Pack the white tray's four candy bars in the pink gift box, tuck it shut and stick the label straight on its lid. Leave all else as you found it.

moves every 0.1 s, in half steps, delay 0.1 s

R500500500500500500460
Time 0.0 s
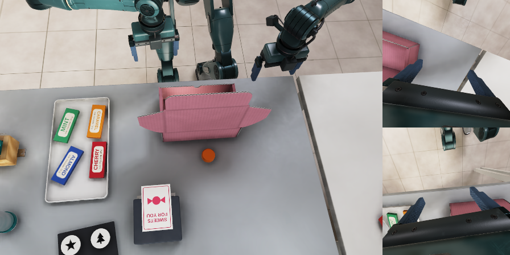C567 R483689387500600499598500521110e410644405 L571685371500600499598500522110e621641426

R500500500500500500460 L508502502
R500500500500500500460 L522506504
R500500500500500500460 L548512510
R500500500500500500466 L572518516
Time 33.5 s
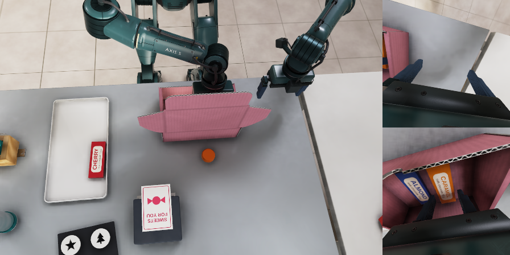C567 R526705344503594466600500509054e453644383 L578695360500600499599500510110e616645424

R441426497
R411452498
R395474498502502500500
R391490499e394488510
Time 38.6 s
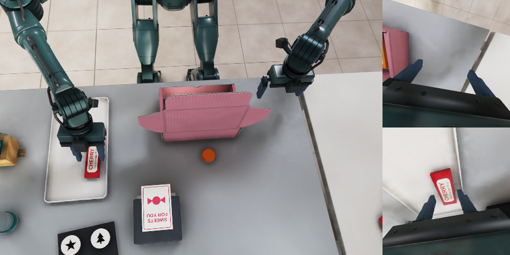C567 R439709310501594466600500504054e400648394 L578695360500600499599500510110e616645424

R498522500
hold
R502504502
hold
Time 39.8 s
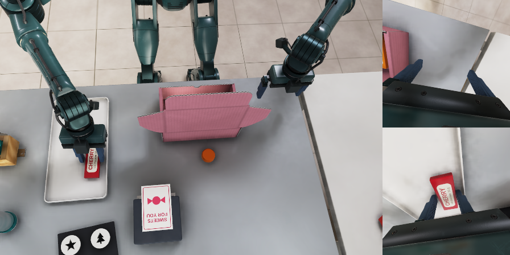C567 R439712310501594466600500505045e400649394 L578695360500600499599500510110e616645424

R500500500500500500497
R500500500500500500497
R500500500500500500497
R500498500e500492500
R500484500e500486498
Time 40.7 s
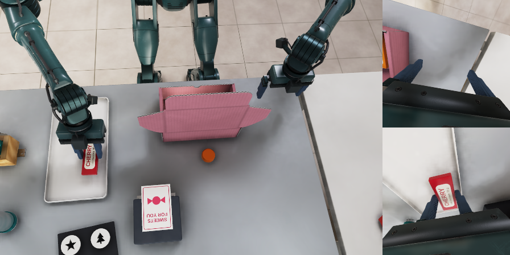C567 R441700313501594466600500505042e398643395 L577695360500600499599500510110e616646424

R551442573
R558456584
R561460588
R564462585e498472504
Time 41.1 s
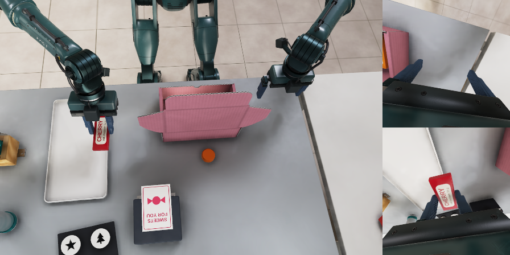C567 R450690327501594465600500505042e395639398 L577695360500600499599500510110e616646424

R570464582502498500500
R579470573
R590476566500498500500
R600486549500498500500
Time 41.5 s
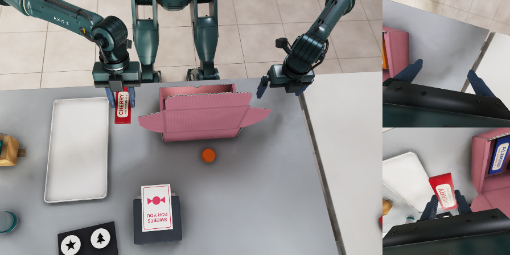C567 R466683344502594466600500506042e396634397 L577695360500600499599500510110e616645424

R608494532e582484458
R612506511e590488459
R612514497500498500500
R609518489
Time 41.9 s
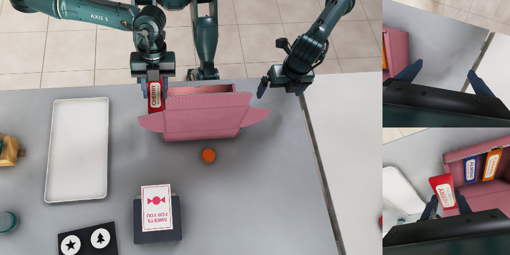C567 R488683349502594466600500507042e412631389 L578695360500600499599500510110e616645424

R603516486
R577514489500498498500
R554510494
R524504495
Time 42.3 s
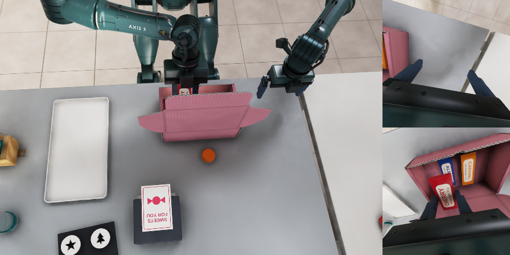C567 R508687347503594467600500508042e434634384 L578695360500600499599500510110e616645424

hold
hold
hold
R500512498
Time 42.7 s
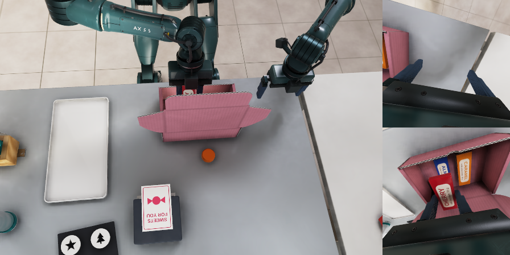C567 R509687347503594466600500508042e434634383 L577695360500600499599500510110e616645424

R502530496e504510498
R502558496e502520498
R500578498
R498582498
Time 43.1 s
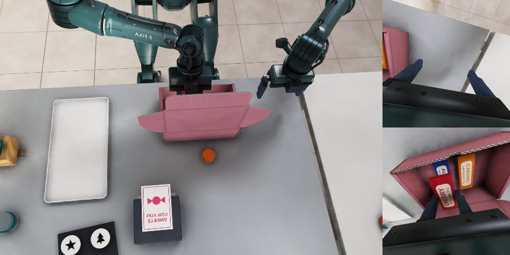C567 R510695346503594466600500508042e435636383 L578695360500600499599500510110e616645424

R500568500
R500548500
R500534502
R500518500
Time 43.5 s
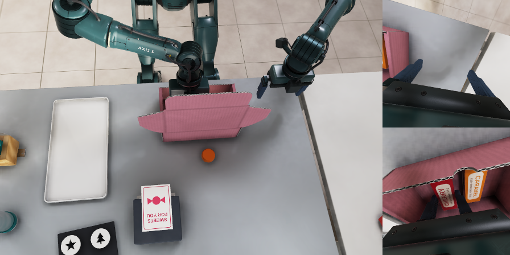C567 R509708346503594466600500508042e436644382 L578695360500600499599500510110e616645424

hold
hold
R500500500500500500512
hold
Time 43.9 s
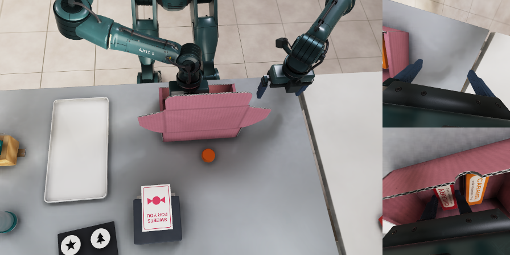C567 R509710346503594466600500508043e436645382 L578695360500600499599500510110e616645424

hold
hold
R500498500
R500486500
R500466500
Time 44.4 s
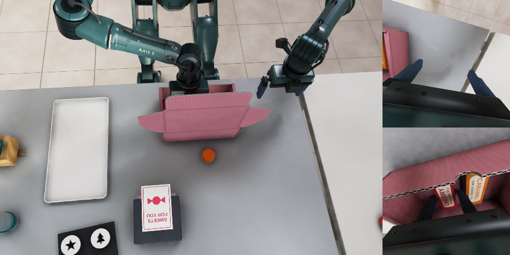C567 R509709346503594466600500508054e436645382 L578695360500600499599500510110e616645424

R500436498500498500500e494460503
R498414498500496500500
R494412499500486500500
R488426501500474500500
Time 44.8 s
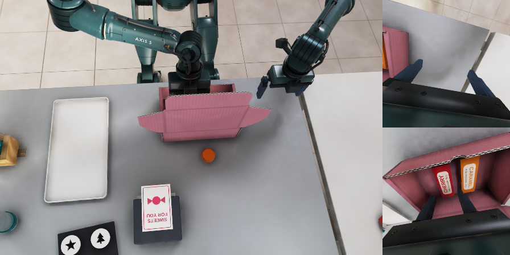C567 R509693346505594466599500513054e433636383 L578695360500600499599500510110e616646424

R486448502500466498500
R484464500498466498500
R488480501500472498500
R492486501500478498500
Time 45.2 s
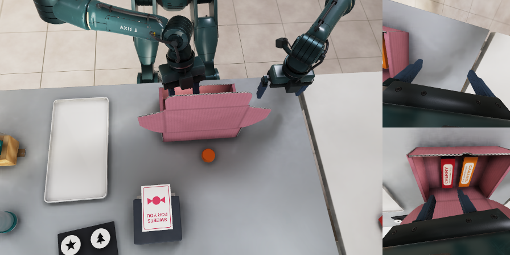C567 R506684346513594467594499535054e426634385 L577695360500600499599500510110e616646424

hold
R498498500500496500500
R500500500
hold
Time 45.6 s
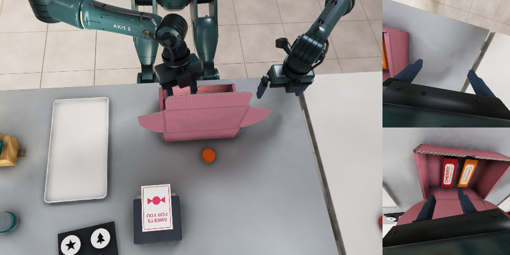C567 R505684346515593468591499541054e424634385 L578695360500600499599500510110e616646424

Re500492500 Le500496500
R500494500e500486500 L500492500e500490500
R500480500e500478500 L500480500e500478500
R500468500e500470500 L500470500e500468500
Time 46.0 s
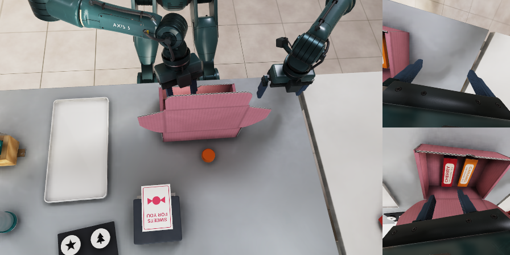C567 R505682346515593468591499540054e424632385 L577694360500600499599500510110e616645424

R500456500e500458500 L500456500e500458500
R500446500e500452500 L500446500e500452500
R500446500e500450500 L500446500e500452500
R500450500e500452500 L500450500e500452500
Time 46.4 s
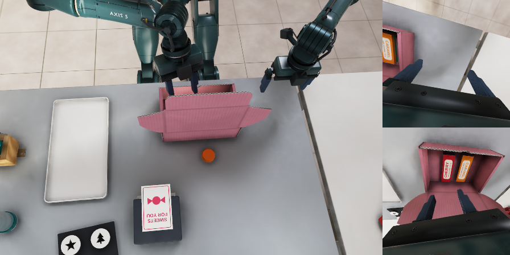C567 R505673346515593468591499540054e424625385 L578684360500600499599500510110e616637424

R500452500e500452500 L500452500e500452500
R500452500e500452500 L500452500e500452500
R500454500e500454500 L500454500e500454500
R500456500e500456500 L500456500e500456500
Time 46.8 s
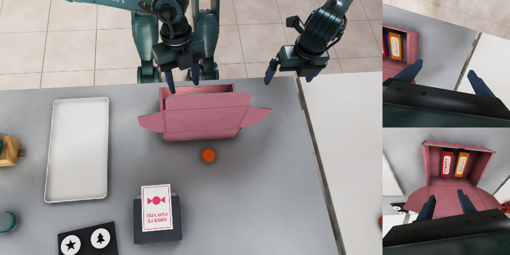C567 R505662346515593468591499540054e424614385 L578674360500600499599500510110e616627424

R500458500e500456500 L500458500e500456500
R500458500e500456500 L500458500e500456500
R500458500e500456500 L500458500e500456500
R500458500e500456500 L500458500e500456500
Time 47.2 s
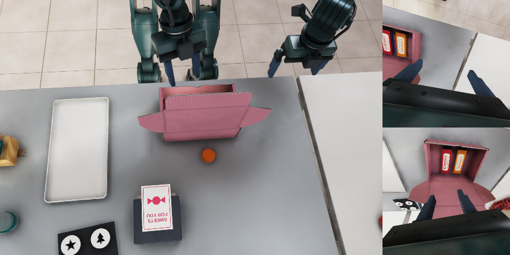C567 R505652346515593468591499540054e424603385 L578663360500600499599500510110e616615424

R500464500e500460500 L500464500e500458500
R500474500e500468500 L500474500e500468500
hold
hold
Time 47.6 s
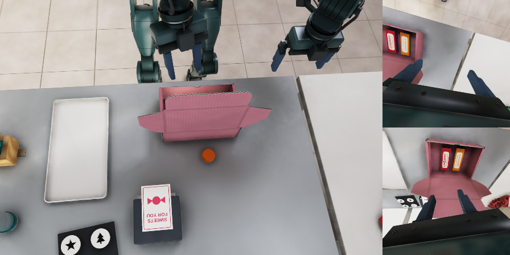C567 R505647346515593468591499540054e424596385 L578658360500600499599500510110e616609424

hold
hold
hold
R500492496500492500497 L499500494496508502460
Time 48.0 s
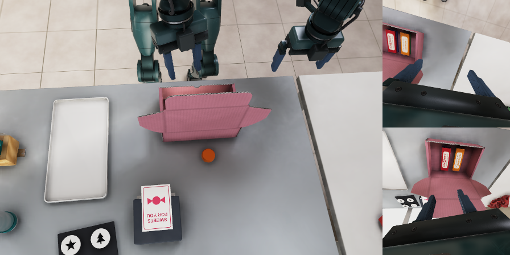C567 R505647346515593468591499540054e424596385 L578658360500600499599500510110e616609424

R501486492500484498500 L497502488493516507460
R500476486498474498500 L496504482487524512460
R500472482498466498497 L493504479485530514460
R498468480500462498500 L493504477484534514460
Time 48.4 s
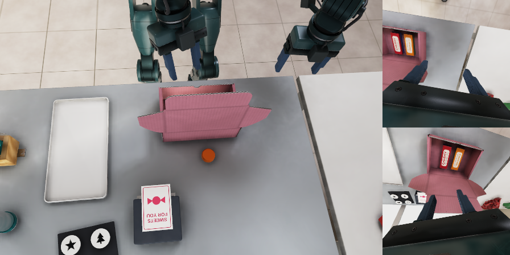C567 R505643343521593470583499556048e423596386 L577659356493599492600507494078e617610426

R498470480500462498497 L493502477484534514460
R498470482498462498500 L493504477482532514461
R500470482498462498497 L493504477482532514500
R498474482500462498500 L493504477484534514500
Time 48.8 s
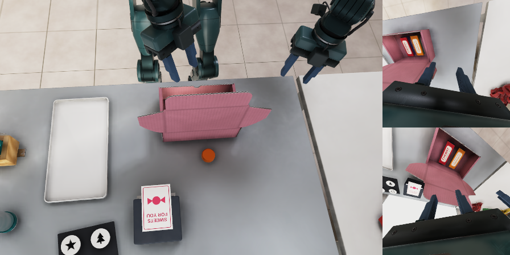C567 R505637340529592475568499574042e421597386 L575659352482597484595513472046e619612427

R496478480500462498500e500500500 L491502477484534514500
R494482481500462498500e502500500 L492502479484534514500
R492486481498462498500e506504497 L493502479482534514500
R490492481498460498500e506510497 L493504479482534516500
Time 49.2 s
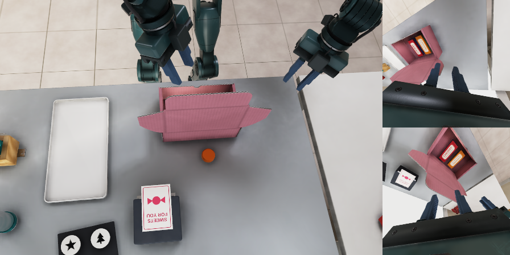C567 R503632336537592485542498591042e422597385 L574660347466591478582518445030e619616429

R488496479498460496500e506508497 L491502479484534516500
R486506480500462496500 L492502479484534514500
R484512480500462498500 L492502481484532514500
R481514478498462498500 L494502481482532514500
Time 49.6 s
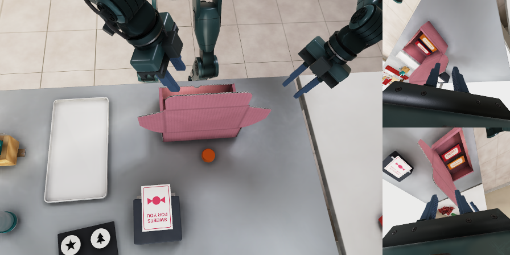C567 R501633332541591494519499598042e423599385 L572661343453585478566518427030e618618428

R482514480498464498500 L492502481482534514500
R484514484498470498500 L494502481484534514500
R488510487498478498500 L492500481484534514500
R493506493500488500500 L494502483482534514500
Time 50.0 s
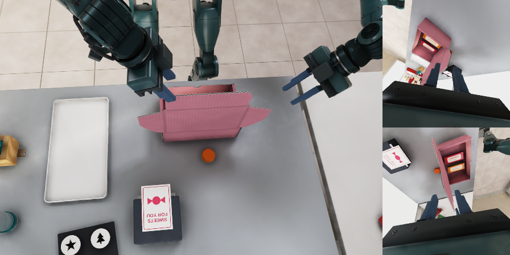C567 R497635328542591502495500600042e427602384 L571661339439577481545514412030e615622424

L494502483482534514500
L494502483482534514500
L494500483484532514500
L494500487485528512500
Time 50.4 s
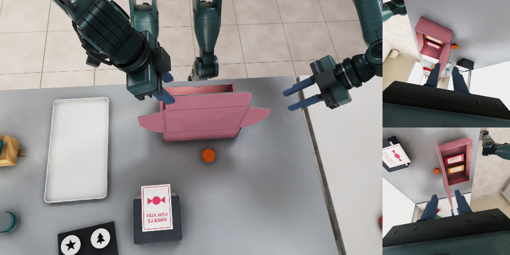C567 R497636327542591504491500600042e428602384 L570661335428568488521505402030e608625418

L497500488489520507500
L497502494494510503500
hold
L500500500500500500500
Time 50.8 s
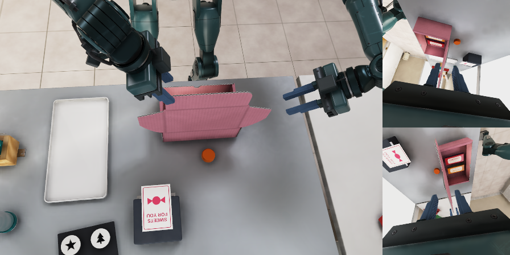C567 R497636327542591504492500600042e428602384 L569662334424564493509500400030e601625412

L502500500
hold
R500502500 L498500500
R504512502 L492506501
R512524501 L486516500
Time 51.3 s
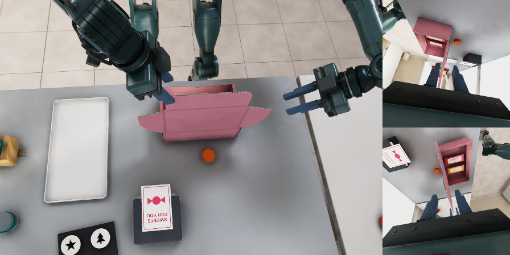C567 R497636327542591504492500600042e428603384 L569662334424564493509500400030e601626412

R520540502 L474530499e498508502
R524550501 L462538498
R525554503500498500500 L460536499
R522548501 L462532498
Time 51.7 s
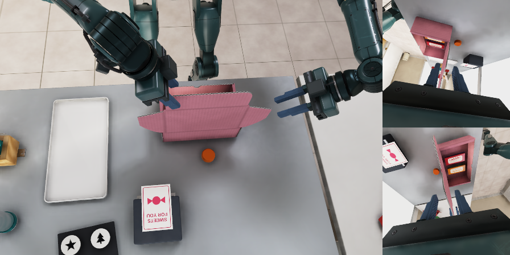C567 R500643328542591504492500600042e430606383 L564667333424564493509500400030e601627412

R518540502 L470524498
R514530500 L478520499
R508516501 L488510499
hold
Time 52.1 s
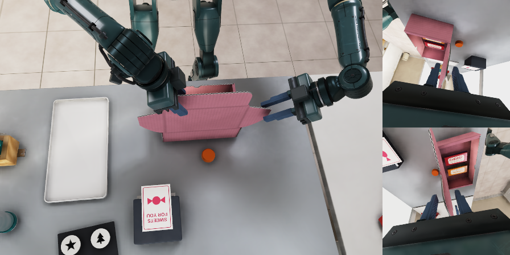C567 R505653328542591504491500600042e433611383 L557673333424564493509500400030e599631412

hold
hold
R500500500500500500493 L500500500500500500493
hold
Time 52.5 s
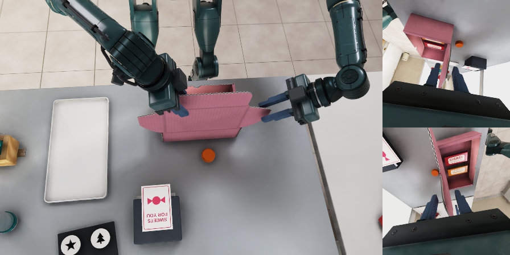C567 R505653328542591504491500600037e433611383 L557673333424564493509500400029e599631412

R500500500500500500493
R500500500500500500493 L500500500500500500493
R500500500500500500493
R500500500500500500493 L500500500500500500494
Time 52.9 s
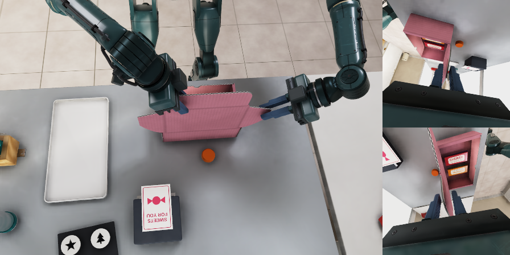C567 R505653328542591504491500600024e433611383 L557673333424564493509500400016e599631412

R500498500500500500493
R500498500500500500493 L500500500500500500497
R500500500500500500494
R500500500500500500495 L500500500500500500497
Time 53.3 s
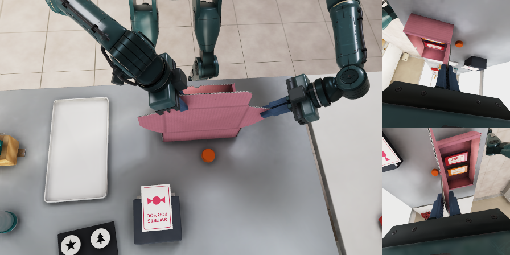C567 R505653328542591504491500600011e433611383 L557673333424564493509500400003e599631412

R500500500500500500497
R500500500500500500497
L500500500500500500504
hold
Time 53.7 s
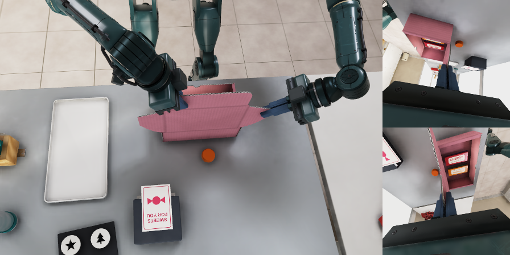C567 R505653328542591504491500600003e433611383 L557673333424564493509500400002e599631412

R500500500496500500500e488490503
R498502502488500499497e474494503
R498502504476500499500
R497504508461500496500
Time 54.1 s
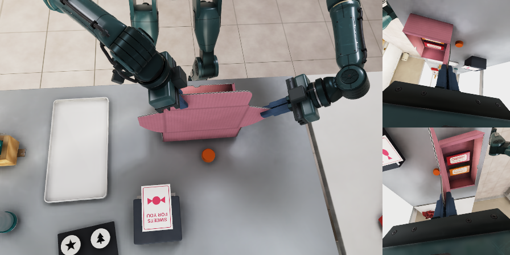C567 R505653328543590498491506599003e430610383 L557673333424564493509499400002e599631412

R497506510451500496504
R497508510445500496500
R497510508443500497500
R497512508441500495500
